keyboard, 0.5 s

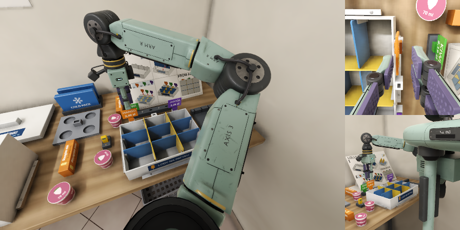R -175 322 402, 0 100 -1, -35 1 94, 24. Base. Head -1 44. Camera 476, 0 69 72, 100 0 0

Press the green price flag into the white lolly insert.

> a13 f34 w69
